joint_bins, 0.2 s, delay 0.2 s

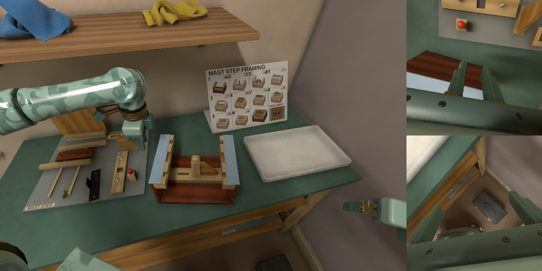R joints 25 60 -26 130 79 -104 79, 441 -311 143, 42 1 -91, 0 -100 -1, 110. L joints 74 64 -72 112 114 -115 18, 440 340 159, -1 8 -100, 91 41 3, 25. Torso joints 317. Base. Head 20 46. Camera 149 27 586, 65 24 -72, 34 -94 0

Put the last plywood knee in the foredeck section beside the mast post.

128 128 128 128 128 128 128 255 122 130 136 96 125 141 92 59 128 128 128 128 128 128
